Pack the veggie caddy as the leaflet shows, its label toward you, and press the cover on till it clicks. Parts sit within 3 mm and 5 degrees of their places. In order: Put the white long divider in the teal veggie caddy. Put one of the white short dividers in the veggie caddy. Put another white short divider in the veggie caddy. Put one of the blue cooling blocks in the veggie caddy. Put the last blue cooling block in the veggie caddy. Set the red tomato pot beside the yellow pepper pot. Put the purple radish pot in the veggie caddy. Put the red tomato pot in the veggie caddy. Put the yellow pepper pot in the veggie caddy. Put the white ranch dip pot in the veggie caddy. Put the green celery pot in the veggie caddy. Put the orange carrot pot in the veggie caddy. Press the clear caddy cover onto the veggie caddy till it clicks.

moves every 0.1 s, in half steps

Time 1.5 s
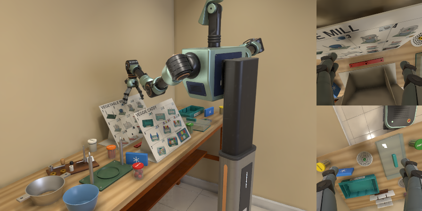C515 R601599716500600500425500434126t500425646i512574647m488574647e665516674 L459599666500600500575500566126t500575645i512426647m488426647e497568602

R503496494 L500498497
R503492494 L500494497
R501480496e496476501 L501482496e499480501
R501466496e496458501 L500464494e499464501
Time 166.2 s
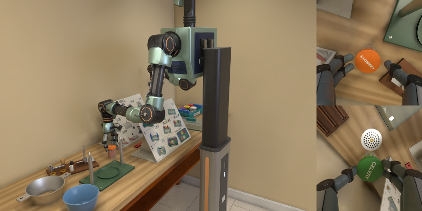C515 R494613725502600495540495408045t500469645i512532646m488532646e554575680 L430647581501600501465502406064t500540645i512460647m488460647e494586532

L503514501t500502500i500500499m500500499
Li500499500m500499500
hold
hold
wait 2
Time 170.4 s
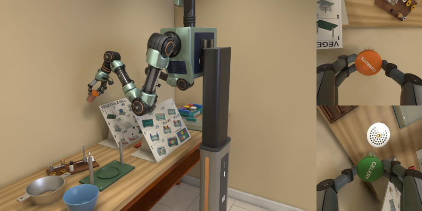C515 R488618726499600499553499415045t500469645i512532646m488532646e549574677 L409572602447583515448482416046t500531645i512468646m488469646e482583561

B500477486
B500465479
B499454472
B499445466
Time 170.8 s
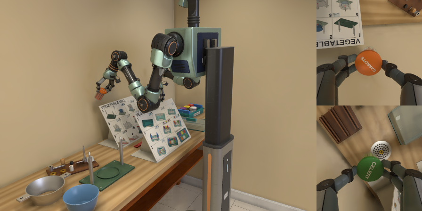C515 R506618742499600499548499412045t500469645i512532646m488532646e562574688 L419572623448583519443482420046t500531645i512468646m488469646e489583576

B498438461
B498433458
B498431457
B498430457
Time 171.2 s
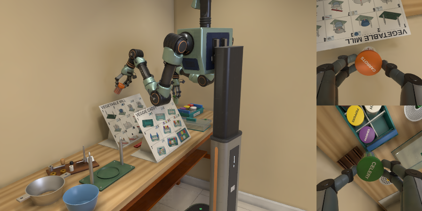C515 R543618768499600499537499407045t500469645i512532646m488532646e591574707 L442572661450583525434482427046t500531645i512468646m488469646e505583604

B498433458
B498439462
B499445465
B499454471
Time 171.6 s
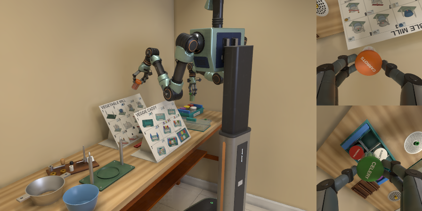C515 R579618788498600498527499404045t500469645i512532646m488532646e621574722 L468571693453583529426481435046t500531645i512468646m488469646e524583629

B500465477
B500477485
B500489493
R492496494501500498500
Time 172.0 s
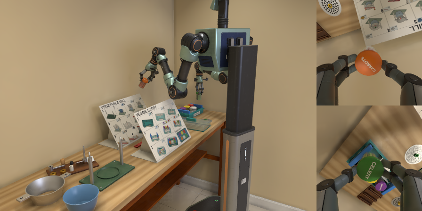C515 R591618794498600499523499403045t500469645i512532646m488532646e633574728 L477571702454583531424481438046t500531645i512468646m488469646e532583639

hold
hold
hold
R509498502
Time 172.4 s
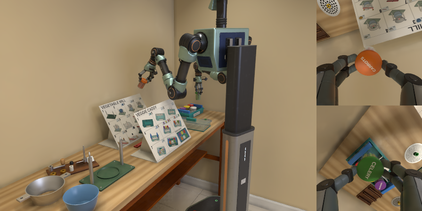C515 R590618793499600499523499403045t500469645i512532646m488532646e633574727 L475572701454583531424482438046t500531645i512468646m488469646e532583639

hold
hold
hold
hold
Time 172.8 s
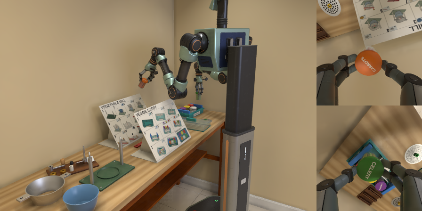C515 R591618793499600499523499403045t500469645i512532646m488532646e633574728 L476572702454583531424482438046t500531645i512468646m488469646e532583639

R491512488501496498500
R486528482501490498500
R480534477500490497500
R481522482497494498500
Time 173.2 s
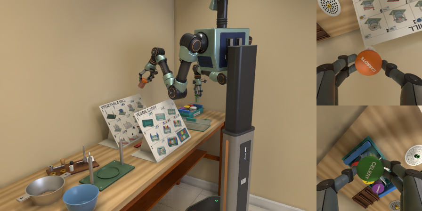C515 R587623790501600499528499404045t500469645i512532646m488532646e631575725 L476572702454583531424482438046t500531645i512468646m488469646e532583639

R485512486
R495502493
hold
hold
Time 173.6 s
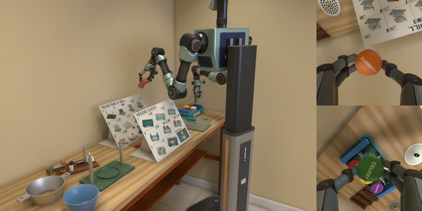C515 R586624789501600498529498404045t500469645i512532646m488532646e629575724 L476572701454583531424482438046t500531645i512468646m488469646e532583639

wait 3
R500496497
hold
hold
R504518495
R505540494
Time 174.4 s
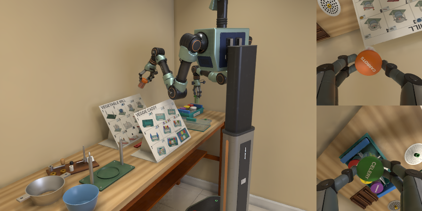C515 R586625789501600498529498404045t500469645i512532646m488532646e629576724 L476572701454583531424482438046t500531645i512468646m488469646e532583639

R505558494
R502562497
R502566497
R502562497
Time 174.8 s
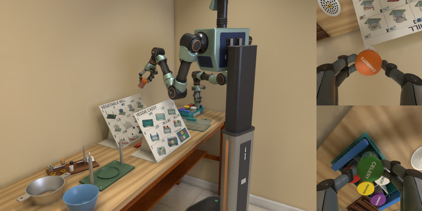C515 R587639789501600498529497404045t500469645i512532646m488532646e629576723 L476572701454583531424482438046t500531645i512468646m488469646e532583639

R502550497
R501532498
R501514498
R501504498
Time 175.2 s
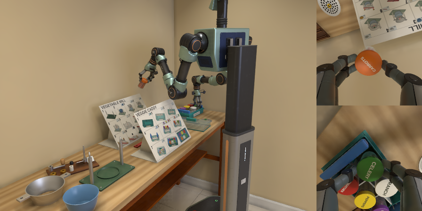C515 R587647788501600498529498404045t500469645i512532646m488532646e629576723 L476572702454583531424482438046t500531645i512468646m488469646e532583639

hold
hold
R503496500
R504496501
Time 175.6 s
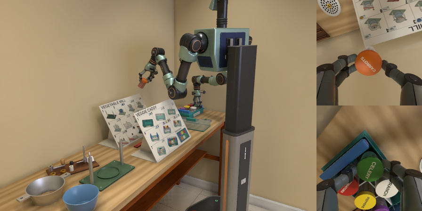C515 R587647789501600498529498404045t500469645i512532646m488532646e629576723 L476572701454583531424482438046t500531645i512468646m488469646e532583639

hold
hold
hold
Rt500515496i500487498m500487497 L502496520501504498500
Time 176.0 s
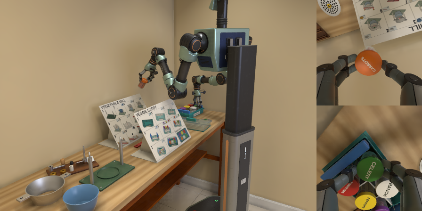C515 R587647789501600498529498404045t500469645i512532646m488532646e629576723 L476572702454583531424482438046t500531645i512468646m488469646e532583639

Rt500499500i500499500m500499500 L504494544502510497500
R501496498t500499500i500501500m500501500 L509500573502518491500
R501492498t500498500i500503500m500503500 L514514589497526488500
R501472498t500498500i500504500m500504500 L520542592486530482500
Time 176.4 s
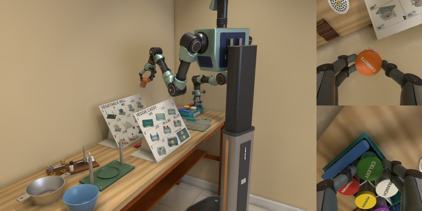C515 R587646789501600498529498404051t500466645i512534646m488534647e629576723 L477574718465587536415487449046t500531645i512468646m488469646e532579649

R501448498t500492500i500508500m500508500 L522570578477532477500
R502418504503510502500t500491500i500508500m500508500 L525594553471532475500
R503400510506522502500 L525606530470530477500
R503390522511542509500 L524608511472526478500
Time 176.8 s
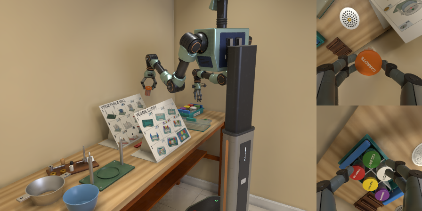C515 R587629791499600501519501402067t500458645i512542646m488542647e631577723 L483594728488597522405494471046t500531645i512468646m488469646e531575657

R504390534516556515500 L522596502476522482500
R504396541521562519500 L517572498484516485500
R502398542522564520500 L511548499490510490500
R502402542526564523500 L507524498
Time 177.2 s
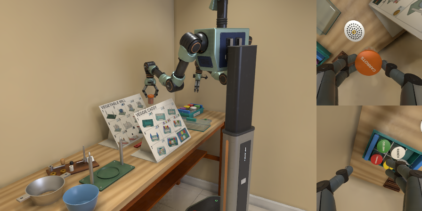C515 R587608800490598518474515405068t500457645i512542646m488542647e635576726 L486608728499599512402501481046t500531645i512468646m488469646e529574658

R505404539527560524500
R508404539530560526500
R510406536530558526500
R511412531530554526500
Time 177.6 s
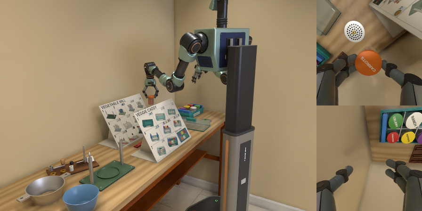C515 R588589809485589543434524428068t500457645i512542646m488542647e638575727 L486608728499599512402501481046t500531645i512468646m488469646e529574657

R510418526529546525500
R509436517521534522500
R507454511515524517500
R505476504508512509500
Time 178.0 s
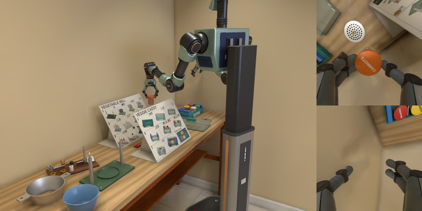C515 R590577813485580558417522449068t500457645i512542646m488542647e639575727 L486609728499599512402501481046t500531645i512468646m488469646e529574657

R503490500
hold
hold
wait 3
B499498499
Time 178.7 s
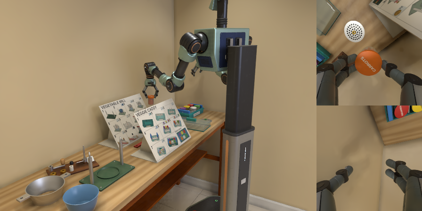C515 R590577813485579559417522449068t500457645i512542646m488542647e639576727 L486608728499599512402501481046t500531645i512468646m488469646e529574657

B499497499
hold
B500498499
hold
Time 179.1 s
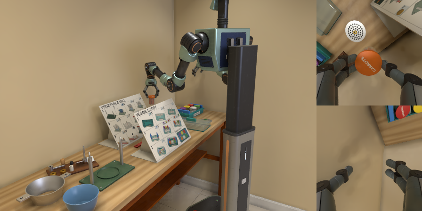C515 R592577814485579559417522449068t500457645i512542646m488542647e641576727 L487608729499599512402501481046t500531645i512468646m488469646e530574658

B500497499
B499496498
B499495498
B499495498
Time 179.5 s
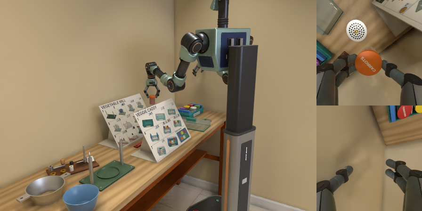C515 R594577814485579559416522450068t500457645i512542646m488542647e642576728 L489608730499599512402501481046t500531645i512468646m488469646e532574659

L502496497 B499495498
B498495498
B498495498
B499496498
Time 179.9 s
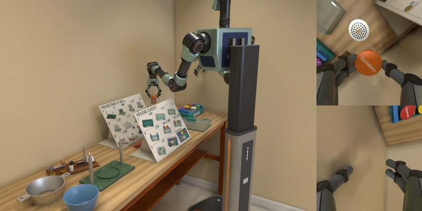C515 R597577815485579559416522450068t500457645i512542646m488542647e645576728 L492608731499599512402501482046t500531645i512468646m488469646e534574660

B500497498
B500497499
R500498497
hold
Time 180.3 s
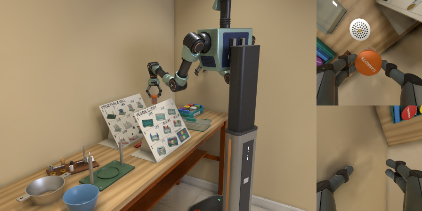C515 R598577816486579559416522450067t500458645i512542646m488542647e646576729 L493608732499599512402501482046t500531645i512468646m488469646e535574661

Rt500498501
hold
Rt500497501
hold
Rt500497500
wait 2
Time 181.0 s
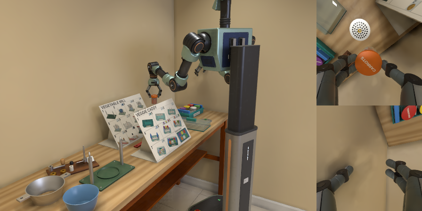C515 R598577815486579559416522450068t500457645i512542646m488542647e646576729 L492608732499599512402501482046t500531645i512468646m488469646e535574661

hold
Rt500496500
hold
hold
hold
Rt500496499
hold
hold
Rt500496500
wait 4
Rt500496501
hold
R500506490 L504506495497502500500
R495522471499498502500 L506522489488504499500
R493542442496494502500 L508534483484506498500
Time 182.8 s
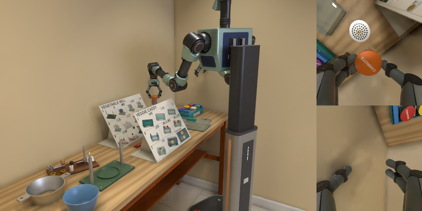C515 R598579813485580559416521450071t500454646i512542646m488542647e646577726 L493611731500600509401501483046t500531645i512468646m488469646e535574661

R500560417493492502500t500502500 L507534480485508496500
R513574400493490500500 L507528480487506498500
R532578391491486496500
R548574393488484489500t500502499 L504500495
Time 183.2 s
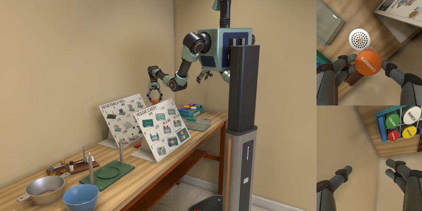C515 R600593795482583553420519443070t500455646i512542646m488542647e654585709 L494617728502600500401502487046t500531645i512468646m488469646e535573662

R562570399486480482500
R569568402484478478500t500501500
R574564403481476476500
R574556403478476476500
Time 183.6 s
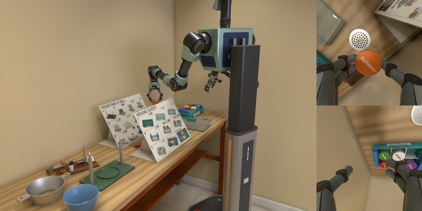C515 R614608774487590542433523430068t500457645i512542646m488542647e671585695 L494616728502600500401502487046t500531645i512468646m488469646e535573662

R573552400477476475500
R575550394475476473500
R575546394472476474500
R574538393471478475500
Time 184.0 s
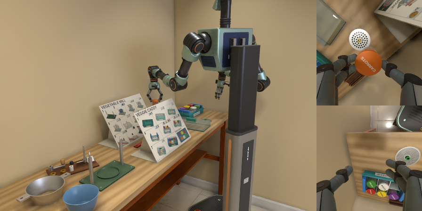C515 R630618753498597525451521416068t500457646i512542646m488542647e686581684 L494616728502600500401502487046t500531645i512468646m488469646e535573662

R575534391468480476500
R572528389468482476500
R573524384467484477500
R567516385466488479500
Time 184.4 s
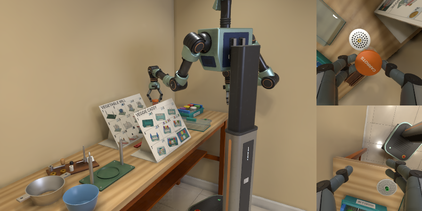C515 R646625730513599504465508407068t500457646i512542646m488542647e697574674 L494617728502600500401502487046t500531645i512468646m488469646e535573662

R563510390467490480500
R552504404473494482500
R540500425478496486500
R523498453486498492500
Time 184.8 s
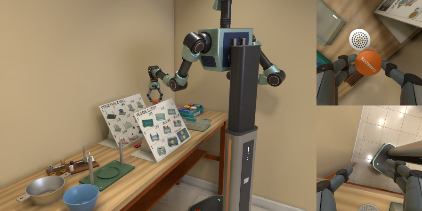C515 R657626711525596486470494405068t500457646i512542646m488542647e701568665 L494616728501600500401501487046t500531645i512468646m488469646e535573662

R510500477
R503500492498500499500
hold
hold
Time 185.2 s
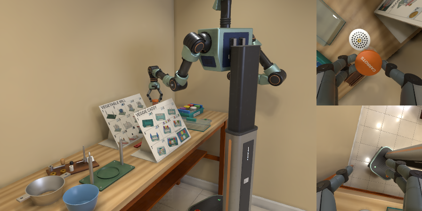C515 R659626708527595483471492405068t500457646i512542646m488542647e701568663 L494617728501600500401502487046t500531645i512468646m488469646e535573662

R501498498 B499498499
B497489495
B494476490
B491462484
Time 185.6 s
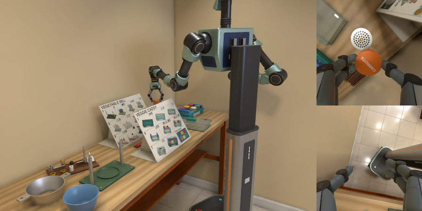C515 R662626708527595483469492405068t500457646i512542646m488542647e705568663 L498617730502600501401502488046t500531645i512468646m488469646e539573664

R515504503499500502500 B488450479
R516504504 B486443476
B484437474
B484435473
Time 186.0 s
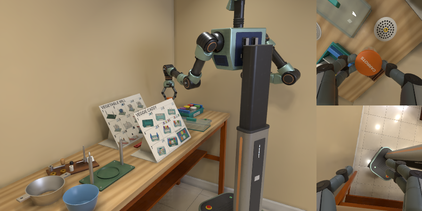C515 R690626713526595481463491407068t500457646i512542646m488542647e729568665 L528616747502600500400502495046t500531645i512468646m488469646e564573677

B485438474
B486443475
B487452479
B490463484
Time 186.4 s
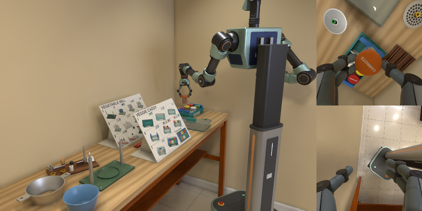C515 R719626716524595479457491410068t500457646i512542646m488542647e753568665 L559616761501600500400501502046t500531645i512468646m488469646e589573689

B494475489
B498488494
hold
hold
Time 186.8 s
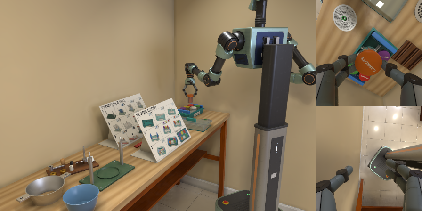C515 R727626716523595479455491411068t500457646i512542646m488542647e759568664 L568616764501600500400501504046t500531645i512468646m488469646e596573692

hold
hold
hold
hold
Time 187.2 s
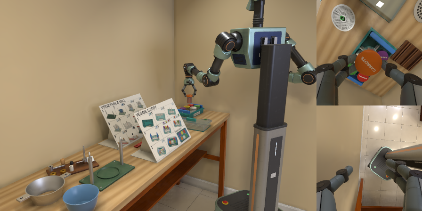C515 R725626716524595479455492411068t500457646i512542646m488542647e759568665 L567617764502600500400502504046t500531645i512468646m488469646e596573692

hold
hold
hold
hold
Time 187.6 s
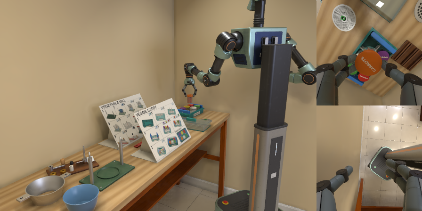C515 R726626716524595479455492411068t500457646i512542646m488542647e760568665 L567617764502600500400502504046t500531645i512468646m488469646e596573692

L500520496
L498542495497500501500
L497560494496500500500
L493562496496500500500
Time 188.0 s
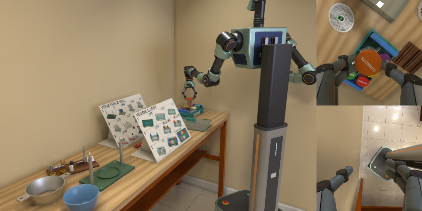C515 R726626716524595479455492411068t500457646i512542646m488542647e760568665 L567624763501600498400502504046t500531645i512468646m488469646e596573691

L496570495
L497570496
L499566497
L501562498
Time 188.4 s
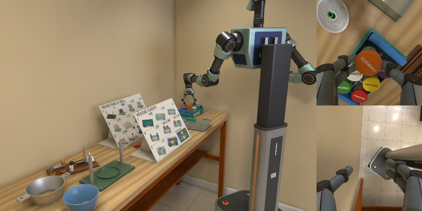C515 R725626716524595479455492411068t500457646i512542646m488542647e760568665 L566639763502600496400502504046t500531645i512468646m488469646e595573691

L501550498
L501536498
L499516497
hold
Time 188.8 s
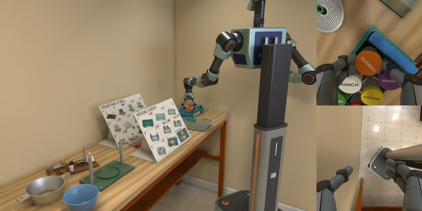C515 R726626716524595479455492411068t500457646i512542646m488542647e760568665 L566647763502600497400502504046t500531645i512468646m488469646e594572693

hold
L502500496
L504500497
hold
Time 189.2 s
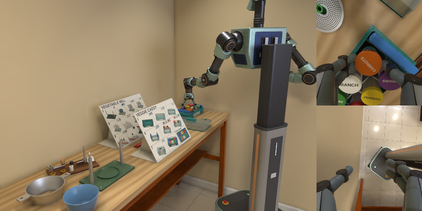C515 R726626716524595479455492411068t500457646i512542646m488542647e760568665 L566647763501600497400502504046t500531645i512468646m488469646e594572692

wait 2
Lt500484496i500512498m500512498
Lt500499500i500501500m500501500
Lt500501500i500499500m500499500
Lt500502500i500497500m500497500
Lt500503500i500496500m500496500
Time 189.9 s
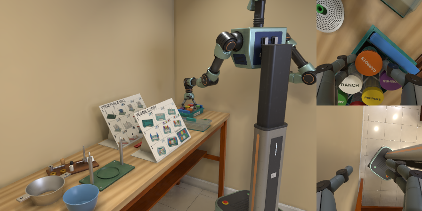C515 R726626716524595479455492411068t500457646i512542646m488542647e759568665 L566647763502600497400502504051t500534645i512466646m488467646e594572692

Lt500508500i500492500m500492500
Lt500511500i500492500m500492500
L499496497t500508500
Lt500503500
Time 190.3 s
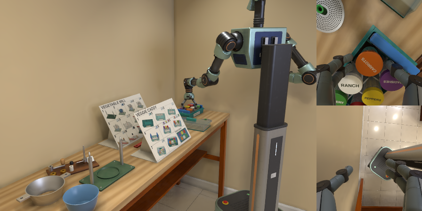C515 R726626716524595479455492411068t500457646i512542646m488542647e759568665 L566647763502600497400502504068t500544645i512458646m488459646e594572692

Lm500498500
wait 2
L501482498
L501458498
L497440485500490500500
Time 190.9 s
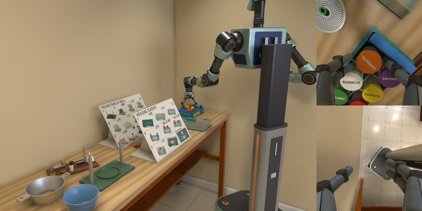C515 R726626716524595479455492411068t500457646i512542646m488542647e759568665 L566644763502600497400502504069t500544645i512458646m488458646e595573691

L491436457500474500500
L482452421500454500500
L477480391498438499500
L477498371498430499500
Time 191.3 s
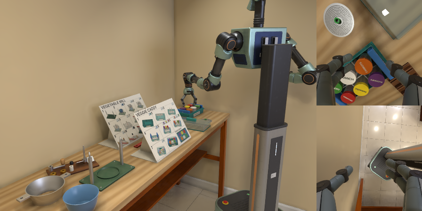C515 R726626716524595479455491411068t500457646i512542646m488542647e760568665 L564634750502600498403502476069t500544645i512458646m488458646e595580678

L479500358501426498500
L487494360504430497500
L493488357503430499500
L503496373503440499500
